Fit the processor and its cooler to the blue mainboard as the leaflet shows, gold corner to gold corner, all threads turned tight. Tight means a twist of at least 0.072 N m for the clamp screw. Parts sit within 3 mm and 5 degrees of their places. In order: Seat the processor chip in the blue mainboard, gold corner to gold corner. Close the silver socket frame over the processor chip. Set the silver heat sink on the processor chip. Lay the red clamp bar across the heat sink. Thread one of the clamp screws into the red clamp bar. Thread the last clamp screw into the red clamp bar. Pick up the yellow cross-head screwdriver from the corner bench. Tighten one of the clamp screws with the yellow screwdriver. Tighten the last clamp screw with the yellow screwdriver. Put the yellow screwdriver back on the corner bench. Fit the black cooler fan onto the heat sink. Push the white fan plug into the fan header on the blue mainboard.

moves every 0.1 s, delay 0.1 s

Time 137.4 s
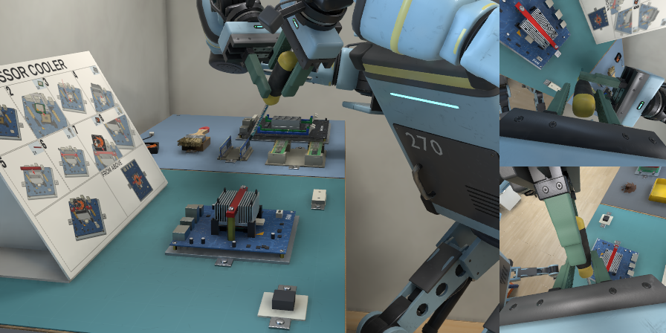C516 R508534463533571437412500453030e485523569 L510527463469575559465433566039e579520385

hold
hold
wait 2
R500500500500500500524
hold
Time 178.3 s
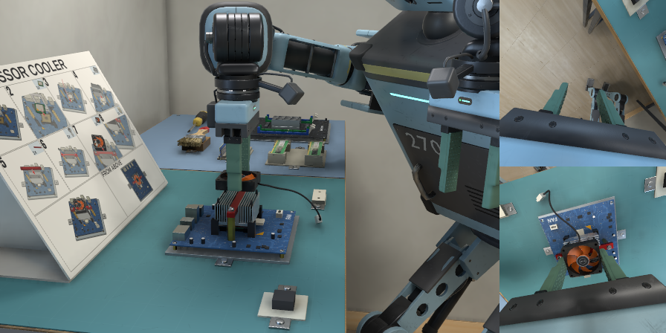C516 R493566450500600500485500401059e495519526 L563554402500600500453500588054e630519370

hold
hold
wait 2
R500501500
R500503500500499500500
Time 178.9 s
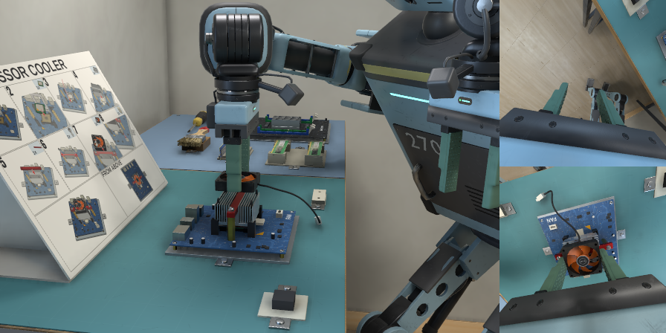C516 R493566450500600500485500401059e495519526 L563554402500600500453500588054e630519370

R500505500500498500500
R500505500
R500504500500499500500
R500504500
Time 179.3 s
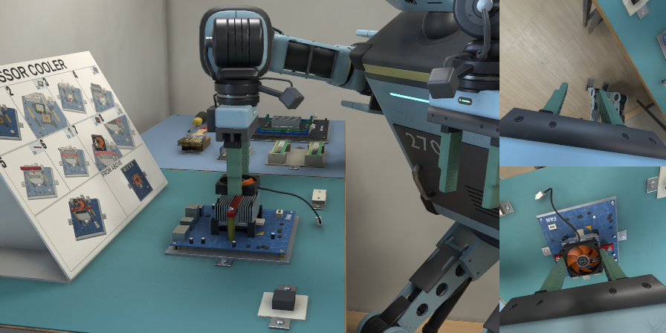C516 R493568450500600500487500401059e495520526 L563554402500600500453500588054e630519370

R500505500
R499505500
R499504500
R500503500
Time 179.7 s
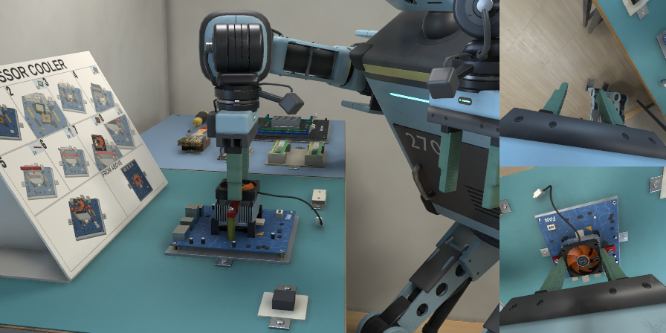C516 R493570450500600500487500401059e495521527 L563554402500600500453500588054e630519370

R500502500
R500502500
hold
hold
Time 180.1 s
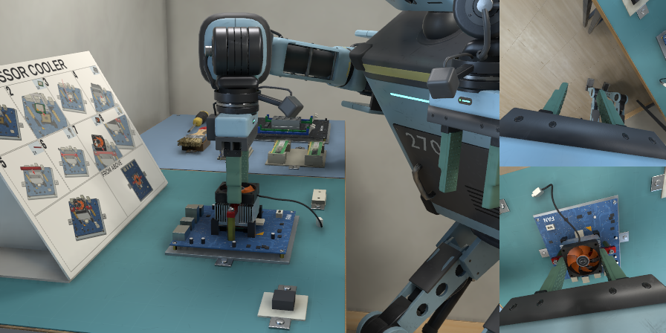C516 R493571450500600500487500401059e494522526 L563554402500600500453500588054e630519370

hold
hold
R500502500
R500504500
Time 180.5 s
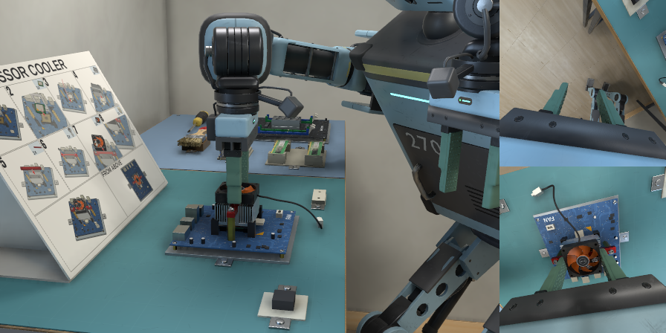C516 R493571450500600500487500401059e495522526 L563554402500600500453500588054e630519370

R500507500
R500510500
R500513500
R500515500
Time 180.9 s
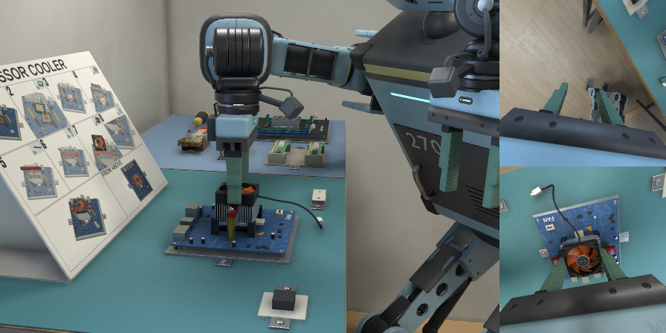C516 R493571450499600500487500401059e494522526 L563554402500600500453500588054e630519370

R500516501
hold
R500515501
R500513501
R500508501
R500503501
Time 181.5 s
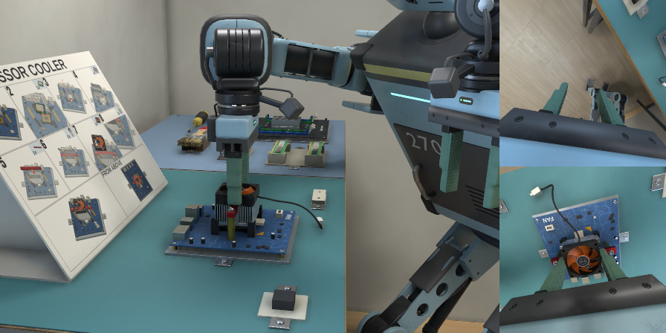C516 R493571450499600500487500401059e494522526 L563554402500600500453500588054e630519370

R500500501
R500497501
R500496501
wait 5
R500497501
R500498501
R500498501500500499511
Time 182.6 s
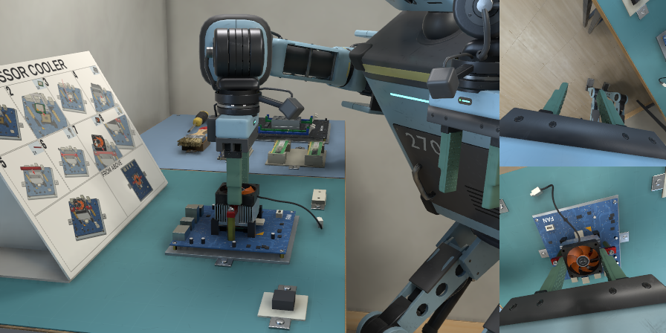C516 R493571450499600500487500401059e494522527 L563554402500600500453500588054e630519370

hold
hold
hold
hold
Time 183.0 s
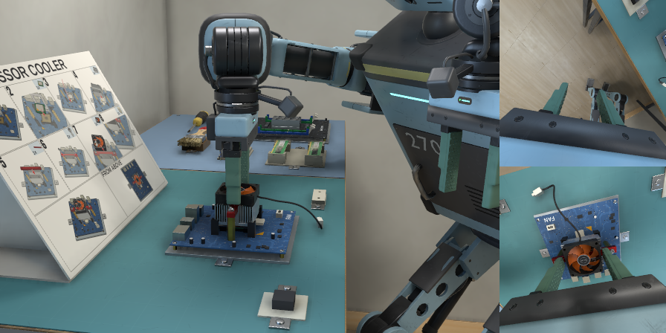C516 R493571450500600500487500401070e494522527 L563554402500600500453500588054e630519371

R500495500e502493500
R501490500500498500500
R507485501500492499500
R514485503500484497500
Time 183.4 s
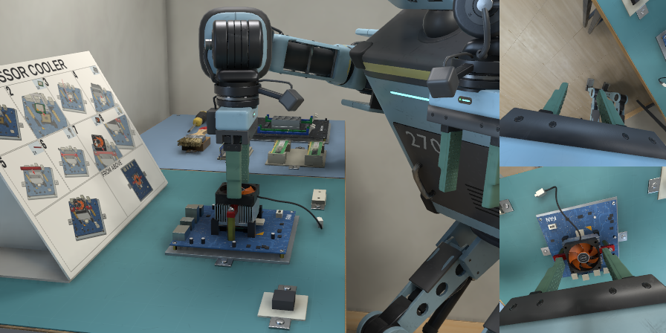C516 R493568450500600500489500401070e495520527 L563554402500600500453500588054e630519371

R522489504500474494500
R529495506501465493500
R533499508502460492500e501504496 Le500501500
R535499509503458492460e503503492
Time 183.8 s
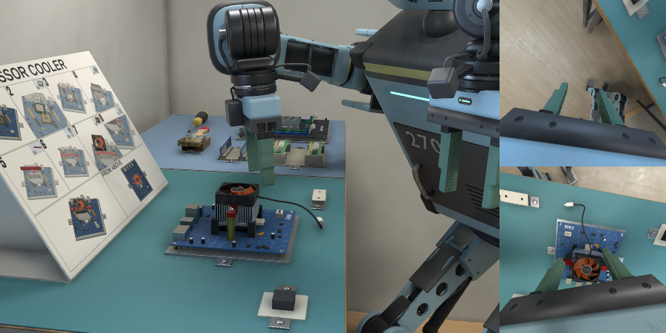C516 R503564452508600503531501405070e495520527 L563554402500600500453500588054e630519370

R535499509505458493460e506503488
R533501509506458493461e509495486
R530507509507458494500e512487484
R525512508507458495500e513490482
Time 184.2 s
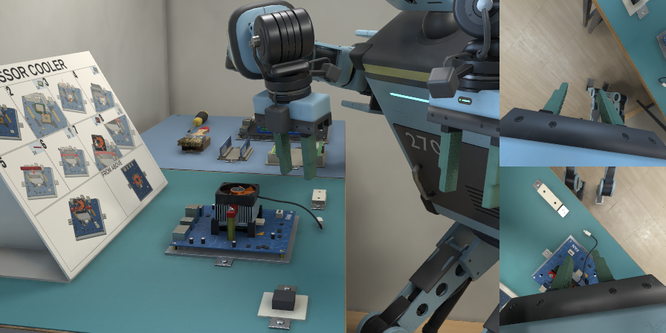C516 R518565456512597519581501442028e497520522 L563554402500600500453500588054e630519371

R519520507508459497500e512502480
R514526506508462498500e510513480
R509529504506471499500e506514486
R505529502504481499500
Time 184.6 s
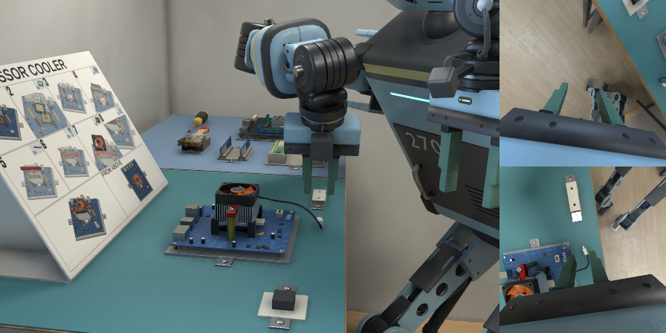C516 R525574459501594535600501496025e502520515 L563554402500600500453500588054e630519371

R503522501501491500500
R501516500500497500500
R500507500
hold
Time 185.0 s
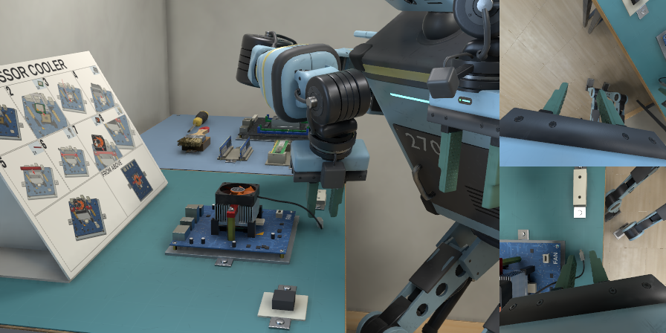C516 R526582460497593537600500508025e503525512 L563554402500600500453500588054e630519371

R500500500
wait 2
R500501500
R499502499499499500500
R499504499
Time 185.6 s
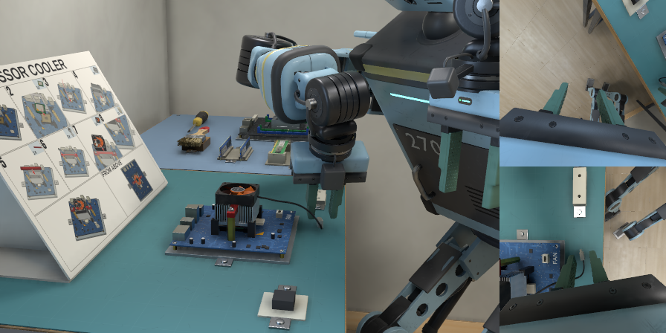C516 R526583460497593536600500508025e503526512 L563554402500600500453500588054e630519371

R499505499499499500500
R499506500
R499505500
R500505500
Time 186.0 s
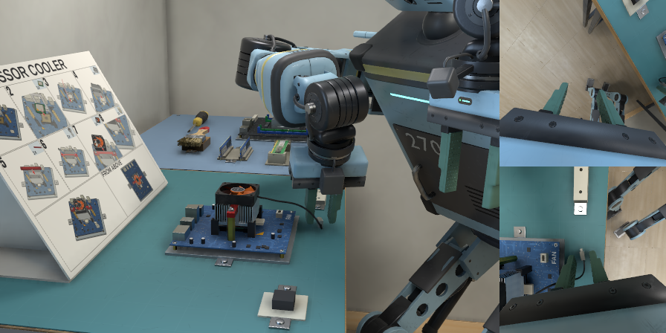C516 R526585459496594535600500510025e503527513 L563554402500600500453500588054e630519371

R500504500
R500503500
R500503500
hold
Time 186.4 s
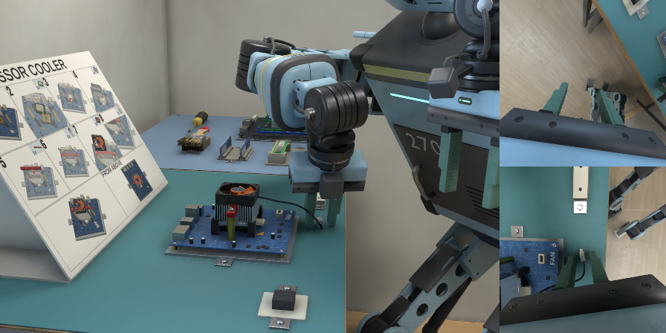C516 R526586459496594535600500510025e502528513 L563554402500600500453500588054e630519371

R500501500
R500501500
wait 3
R500501500500500500475
hold
hold
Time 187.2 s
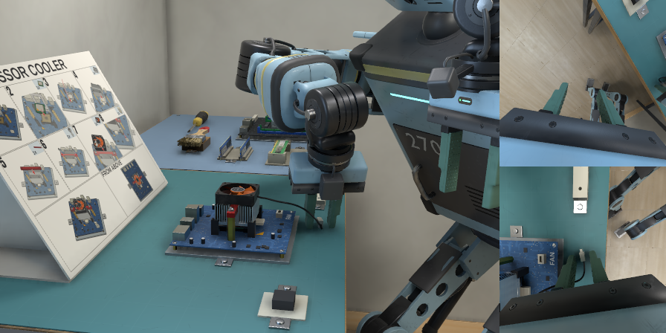C516 R526587459496594535600501509022e502528513 L563554402500600500453500588054e630519371

hold
hold
hold
R501497500
R500493500498500499500
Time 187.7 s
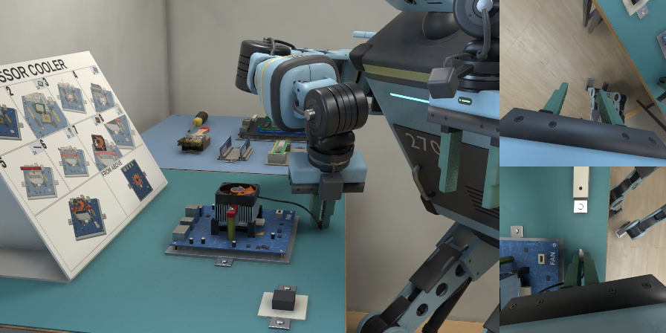C516 R526587459496594535600501509007e502528513 L563554402500600500453500588054e630519371

R497486500491501500500
R494481500484502501500e484485527
R490477501475503501500e477485542
R487478501468504501500e473491556
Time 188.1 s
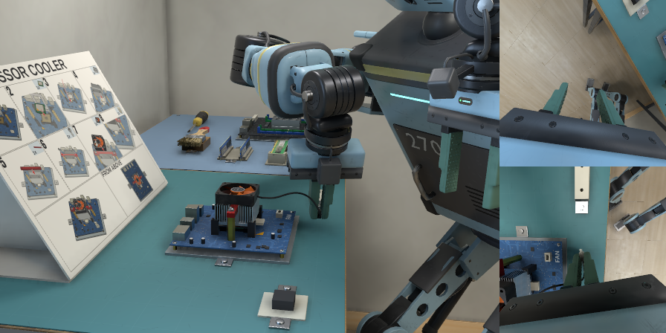C516 R525582459496597523600502508007e499524518 L563554402500600500453500588054e630519371

R485483501465505501500
R486488501464505501500
R486493501464505501500
R486496501464505502500
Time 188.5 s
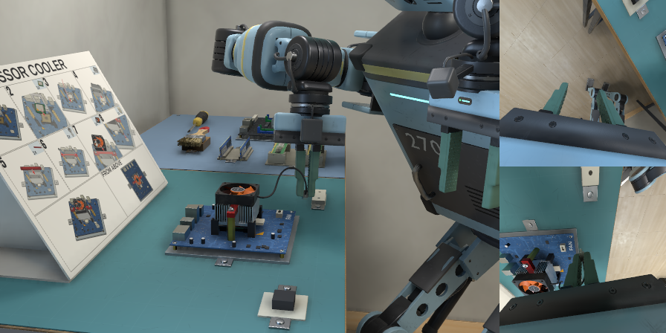C516 R519574459495596474600505500007e488524543 L563554402500600500453500588054e630519371

R486499501464504502500
R486501502464504502500
R486503502466504502500
R487504502468504502500
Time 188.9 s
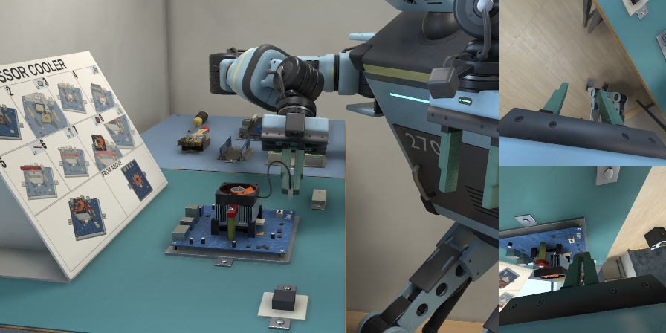C516 R513574460491570429600504491007e484540568 L563554402500600500453500588054e630519370

R491504502475503501500
R494503502483502501500
R496502500491502501500
hold
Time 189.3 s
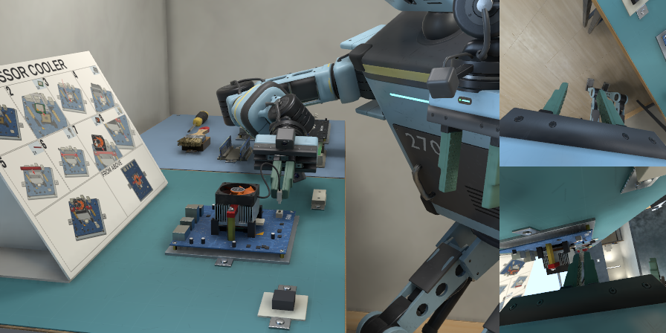C516 R510575461487539409599500486007e490558583 L563554402500600500453500588054e630519371

hold
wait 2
R500501500
R500502500
R501504499500499500500
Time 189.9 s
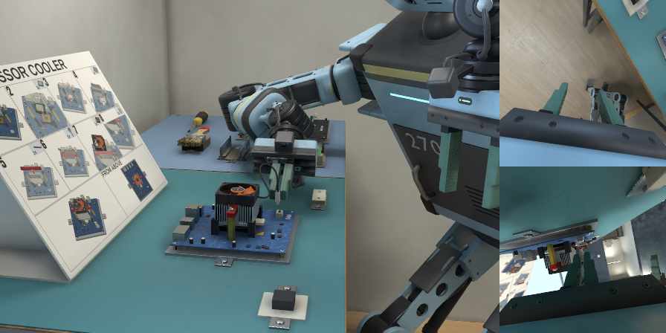C516 R509575461486536408599500485007e490560584 L563554402500600500453500588054e630519371

R502505499
R501505499
R501504499
R501504499
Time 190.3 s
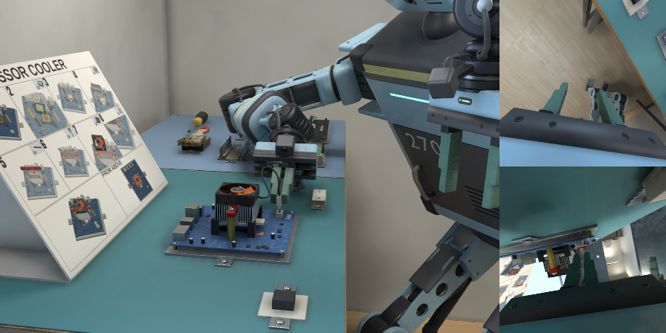C516 R510577460487536408599500486007e491561584 L563554402500600500453500588054e630519371

R500504500
R500503500
R500504500
R500504500
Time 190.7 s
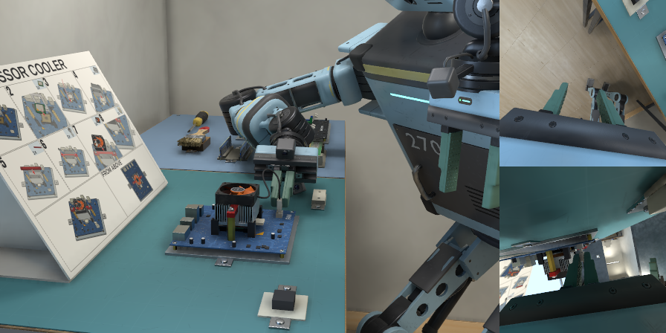C516 R510578460487536408599500486007e491563583 L563554402500600500453500588054e630519371

R500505500
R500500500
hold
hold
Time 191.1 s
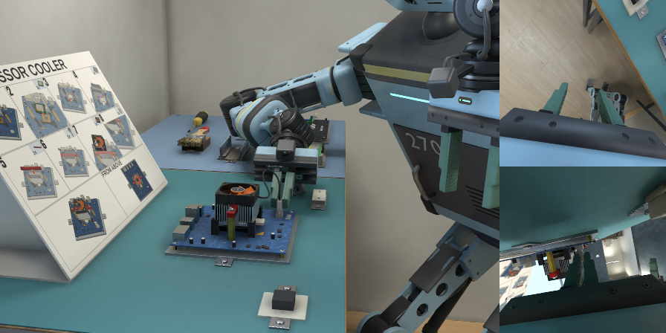C516 R510578460487536408599500486007e491563584 L563554402500600500453500588054e630519371

hold
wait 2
R500501500
R500502500
R500504500
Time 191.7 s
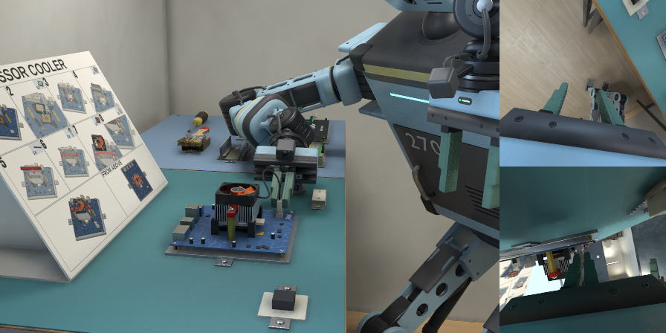C516 R510578460487536408599500486007e491563583 L563554402500600500453500588054e630519371

R500506500
R500508500
R500509500
R500510500
